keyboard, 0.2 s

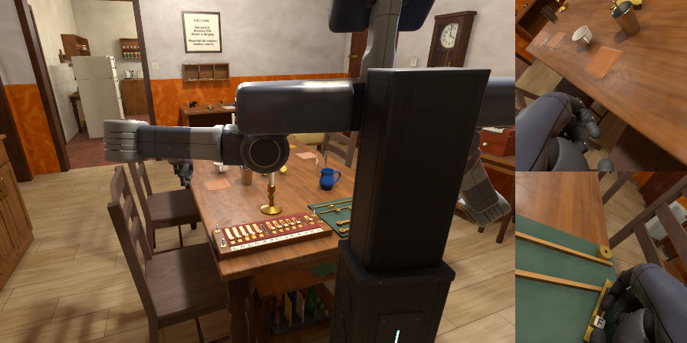R 643 597 1151, 0 100 5, 10 -5 99, 10, tips 17 29 106, 17 65 107, 7 43 74, -10 40 66, -22 39 59. L -272 441 1018, 0 100 0, -8 0 -100, 14, tips 18 -26 107, 17 -67 108, 7 -44 74, -10 -40 66, -21 -39 59. Base. Camera 1375, -1 36 93, 100 1 0

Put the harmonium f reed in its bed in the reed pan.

R> a1 f5 x2 thumb 0 1 -1 index 0 -3 0 L> x1
